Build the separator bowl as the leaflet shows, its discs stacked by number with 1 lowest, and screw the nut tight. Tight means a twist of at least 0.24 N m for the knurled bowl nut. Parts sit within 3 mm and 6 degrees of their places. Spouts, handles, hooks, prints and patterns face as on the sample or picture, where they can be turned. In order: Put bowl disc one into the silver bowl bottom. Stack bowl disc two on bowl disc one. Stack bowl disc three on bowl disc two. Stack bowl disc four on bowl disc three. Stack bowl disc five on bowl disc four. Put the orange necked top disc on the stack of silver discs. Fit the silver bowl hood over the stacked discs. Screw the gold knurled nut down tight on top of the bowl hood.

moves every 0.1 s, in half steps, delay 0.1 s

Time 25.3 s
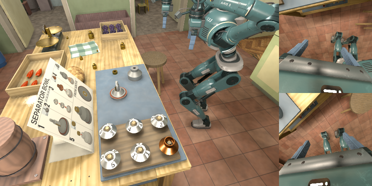C543 R539605535500600500518500598110e577562597 L561598447499600500518500598110e630558419

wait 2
B501503501
B503507503
B504511504
B505514505
B506517507
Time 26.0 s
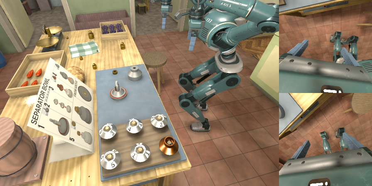C543 R537605530500600500517500599110e575562593 L560597442499600500516500599110e629558415

B508519508
B509522509
B510525510
B511528511
B511530512
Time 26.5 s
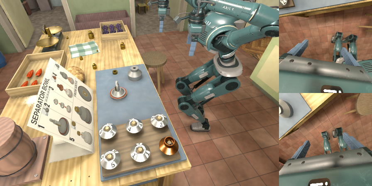C543 R530605514500600500513500599110e566562579 L557597427499600500513500599110e627558403

B512532513
B513535514
B514536514
B514537515
B514538515
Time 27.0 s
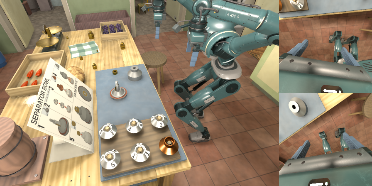C543 R521605491500600500508500600110e554562557 L552598406499600500508500600110e624558385

B514539516
B515540516
B515540516
B515540516
B515540516
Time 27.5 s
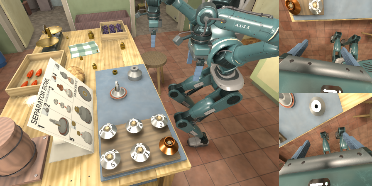C543 R513605464500600500502500600110e541562532 L549597381499600500502500600110e622558364

B515539515
B514538515
B514537515
B513535514
B513533513
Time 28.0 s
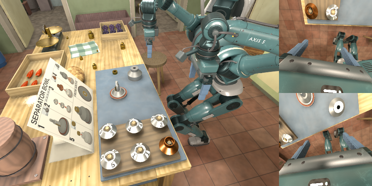C543 R506605438500600500496500600110e531562507 L547598357499600500496500600110e620558344

B512531513
B511529512
B510527511
B509524509
B508522508
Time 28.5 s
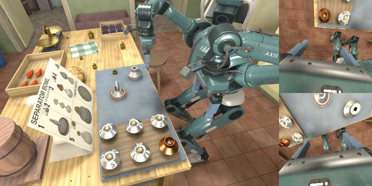C543 R502605418500600500492500600110e524562488 L547598338499600500492500600110e620558329

B507519507
B506515507
B505512505
B504509503
B502505502
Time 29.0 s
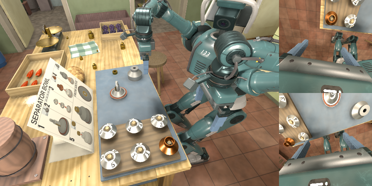C543 R501605408500600500490500599110e521562479 L547598329499600500490500599110e620558322

hold
hold
hold
hold
E498500
E481504
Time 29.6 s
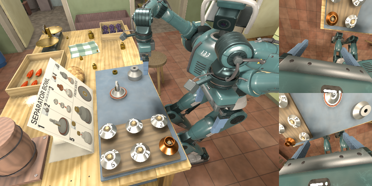C543 R501605407500600500490500599110e521562478 L547598329499600500490500599110e621558322

E452509
E418516
E393521
E384523
E395521
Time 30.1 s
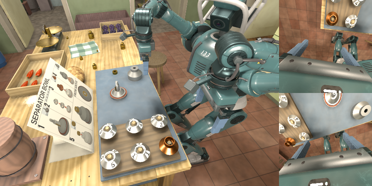C543 R501605407500600500490500599110e521562478 L547597329499600500490500599110e621558321

E424515
hold
hold
hold
hold
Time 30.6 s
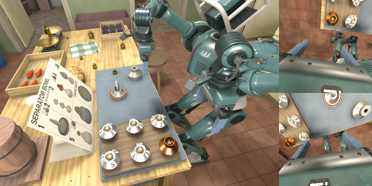C543 R501605407500600500490500599110e521562478 L547597329499600500490500599110e621558321

hold
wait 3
L501502496502496501500
L502504488503490503500
L502508480507482504500e509524484
L502512473511476506500e510536476
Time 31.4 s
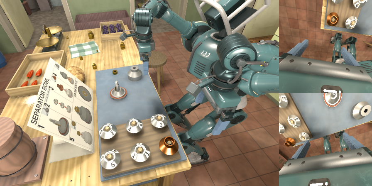C543 R501605407500600500490500599110e521562478 L547598327497600503482497598110e622561320

L502518467513470506500e513544473
L502524463517464507500e514552471
L498532461519460506500e511560468
L491540461522458503500e503566465
L486548464523456499500e495574463
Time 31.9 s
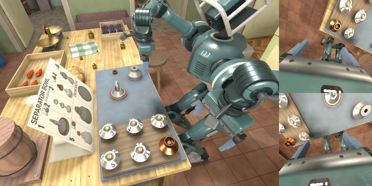C543 R501605407500600500490500599110e521562478 L547606317489598517451479585110e624576312

L479556468524454497500e486576464
L470560476525456493500e476578465
L461562485524458491500e462576467
L451562497521460486500e451574469
L441562506520460483500e435564473
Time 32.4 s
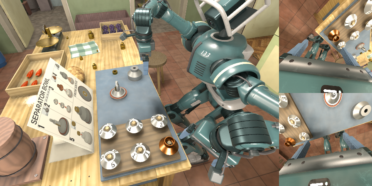C543 R501605407500600500490500599110e521562478 L538622311485593534421468552110e616596302

L434556514515464480500e428554477
L429548523509466478500e420540482
L427538529503468478500e415528489
Re500500500 L426530533497470476500e413516495
L428520533490472478500e413504503
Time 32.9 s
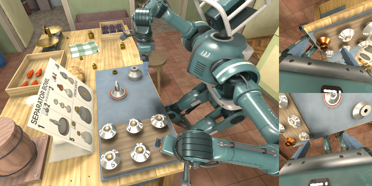C543 R501605407500600500490500599110e521562478 L520634318492592538404483523110e595606299

Re500500500 L429508532483470480500e413488508
L436504530481472481500e422476513
L445496522479472487500e434468514
L452488518478474491500e440468516
L458484512477476493500e450466517
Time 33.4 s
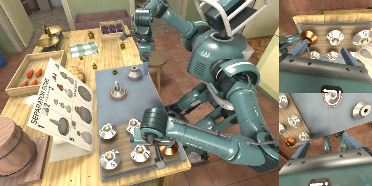C543 R501605407500600500490500599110e521562478 L503634325500598520400500499110e575600302

L464482507477478494500e458464518
L470482503477480499500e467466517
L476482503481482500500e477474513
L483484501487486500500e484474512
L490488499491490501500
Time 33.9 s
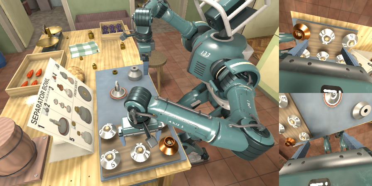C543 R501605407500600500490500599110e521562478 L496630326500600503402501481110e566592306

L494494500494496500500
hold
L500500500500500500500
hold
hold
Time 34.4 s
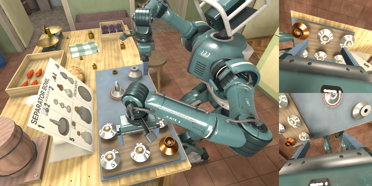C543 R501605407500600500490500599110e521562478 L495629326500600500402500479110e565591307

R499500510500506500460 L500504500500500500486
R498500525500514500460 L499512502500498500500
R496500558500530500460 L501532503500496500500
R494500590500548500500 L501552503500494500500
R493498613500560500500e515484610 L500558500
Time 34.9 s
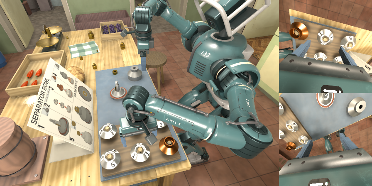C543 R500606419500600500512500599081e520561490 L495635326500600500403500476096e566593306

R491498623500566500500e526486616 L499550502
R492500630500570500500e532492615 L500534500499498502500
R492502630500570500500e536500610 L500518500
R490514627500568500500e539510605 L500506500
R491530623500568500500e541522600
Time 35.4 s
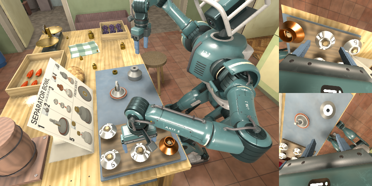C543 R498607453500600500568501573068e529560521 L495643326499600500403499475096e567596305

R491552611501566498500e536530590
R493566592501558498500e529534573
R495566561502542501500
R497552535502524501500
R499532515500510500500
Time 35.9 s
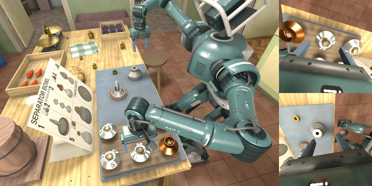C543 R497622474500600500593500536068e536568538 L495643326499600500403499475096e567596305

R499516504500504500500
hold
hold
hold
hold
L500506500
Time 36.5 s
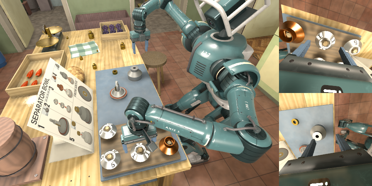C543 R496624474500600500594500534068e535568538 L495643326499600500403499475096e567596305

L502516501
L503530499
L501538498
L500536500
L499530502500500500491
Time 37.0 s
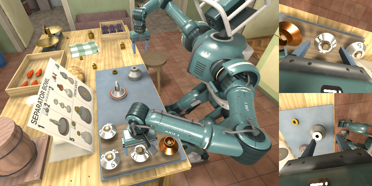C543 R496624474500600500594500534068e535568538 L495650326500600500403500475096e567598305

L500520500
L500510500
hold
hold
L500500500500500500487
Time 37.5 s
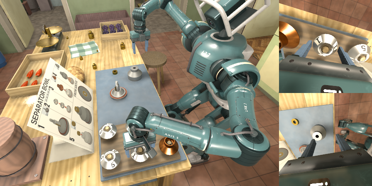C543 R496624474500600500594500534068e535568538 L495653326500600500403500475087e567599304

hold
hold
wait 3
L500490500
L500478500
L498452506e494480504
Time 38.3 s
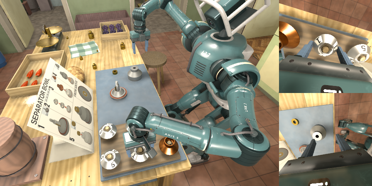C543 R496624474500600500594500534068e535568538 L495652326500600500403500475079e567599304

L493430515e489470509
L482428543500498500500
R500502500 L471442570
L458466598
L451486612500498500500
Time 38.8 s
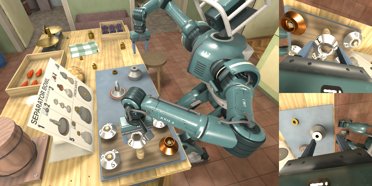C543 R496624474500600500594500534068e535568538 L491636337500600500403500474079e558591311

L447498619e421478561
L447500619499498502500e423480568
L448498622499498502500e425484576
L448500622e429488584
L448500622502498501500e432492592
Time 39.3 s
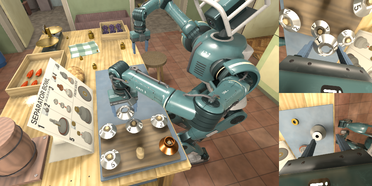C543 R496624474500600500594500534068e535568538 L477636370500600500404500472079e537586330

L448500620e439496598
L453500613499498502500e446500602
L457498602499498502500e457500600
L467498576
L478500550
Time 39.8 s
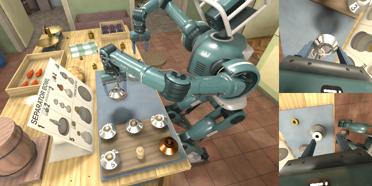C543 R496624474500600500594500534068e535568538 L464635399500600500404500470079e523586356

L488504523
L496506507500498500500
hold
L501502498
hold
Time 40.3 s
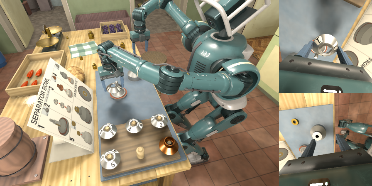C543 R496624474500600500594500534068e535568538 L462636404500600500405500469079e522587360

hold
hold
L499500508
L500500521
L502500545499502502500
L504500566
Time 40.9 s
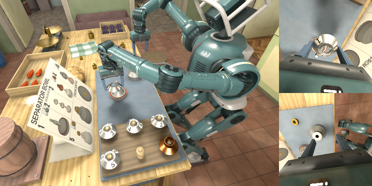C543 R496624474500600500594500534068e535568538 L462636409500600500405500470079e522587363

L504500573500502500500
L502502564500504500500
L500504544
L501506523502502501500
L499506508
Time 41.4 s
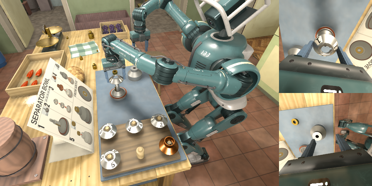C543 R496624474500600500594500534068e535568538 L463637423500600500404500472079e520588374

hold
hold
hold
L500508500
L499520502e500502500
L497532501
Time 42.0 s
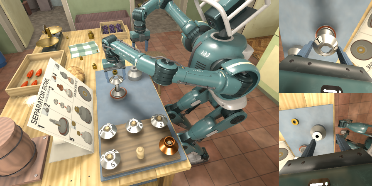C543 R496624474500600500594500534068e535568538 L463640423500600500404500472079e520589374

L497536501
L500534500
L500528500
L500518500
L501512498
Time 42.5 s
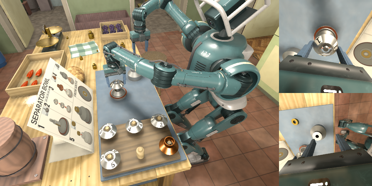C543 R496624474500600500594500534068e535568538 L463648423500600500404500472079e519593374

hold
L500502500
hold
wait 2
L501510498
L501522496
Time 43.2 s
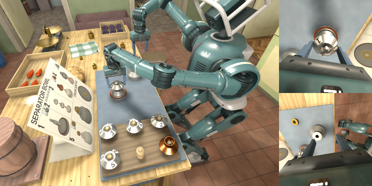C543 R496624474500600500594500534068e535568538 L463649423500600500404500472079e519594373

L499532496
L499534497
L500534500
L500530500
L500520500
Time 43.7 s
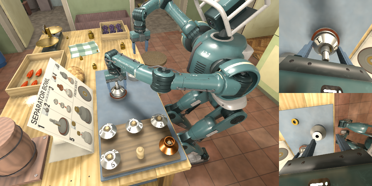C543 R496624474500600500594500534068e535568538 L463658423500600500404500472079e518598372

L500512500
hold
L500502500
hold
hold
L500500500500500500517
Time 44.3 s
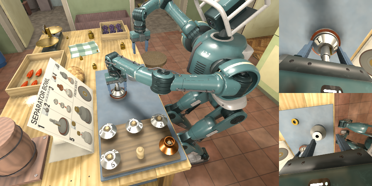C543 R496624474500600500594500534068e535568538 L463659423500600500404500472079e518599372

hold
hold
hold
hold
hold
L500490500
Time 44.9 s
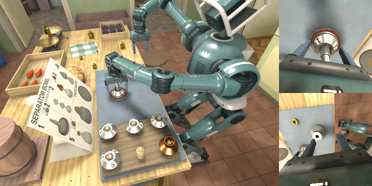C543 R496624474500600500594500534068e535568538 L463659423500600500404500472096e518599372

L500476500
L503452499e504466501
L509430492500502500500e507454492
L526414473500512500500
L546414450500524500500
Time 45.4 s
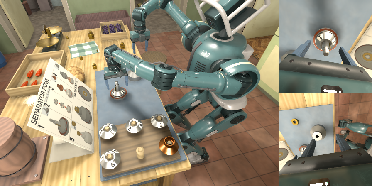C543 R496624474500600500594500534068e535568538 L465645420499600500403500476096e520590368

L566426425498534499500
L583446411499542497500
L590472403499546497500
L592490399501548498500e562496379
L593500400501548498500
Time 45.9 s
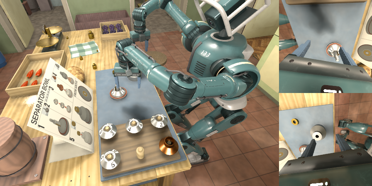C543 R496624474500600500594500534068e535568538 L486633397499600500401499513096e532584338

L593502400499546497500
L593502400499546497500
L590504403499546497500
L583514411499546497500
L571524424499542496500
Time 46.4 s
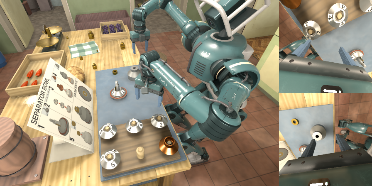C543 R496624474500600500594500534068e535569538 L510634372498600500415498553096e555590312

L549538446499530496500
L529544469499518497500e537520478
L513536487e518510489
L503520497500504500500
hold
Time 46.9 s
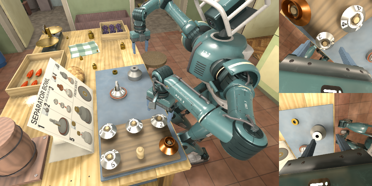C543 R496624474500600500594500534068e535568538 L517642364499600500425499566096e565595306

L500502500
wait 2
L502508501
L503518503
L503532503
L501540503
